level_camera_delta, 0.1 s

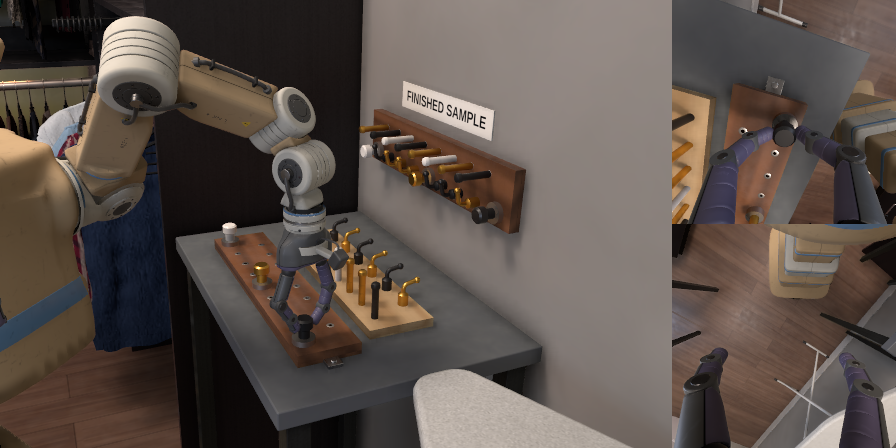R -361 318 513, 0 100 0, 59 0 81, 126, tips 0 -74 146, 0 74 147. L -39 504 901, 0 100 0, -74 0 -68, 22, tips 0 20 145, 0 -19 146. Base. Camera 1423, 0 36 93, 100 -1 0

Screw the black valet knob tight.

R500500500 L499499502500500500507t500505500i500495500 B500500500
